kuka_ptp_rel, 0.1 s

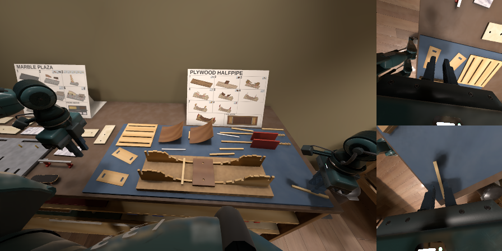R joints 93 66 -111 105 -94 72 -43, 426 -341 919, -1 -1 -100, 99 -13 -1, 20. L joints 61 101 -65 122 93 -84 -57, 303 444 1013, 0 0 -100, 98 19 0, 18. Torso joints 448. Base. Head 15 41. Camera 111 21 1383, 73 19 -66, 25 -97 0

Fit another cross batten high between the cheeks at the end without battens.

R: PTP_REL {A1 -0.01, A2 0.11, A3 -0.01, A4 -0.01, A5 -0.06, A6 -0.03, A7 -0.17}
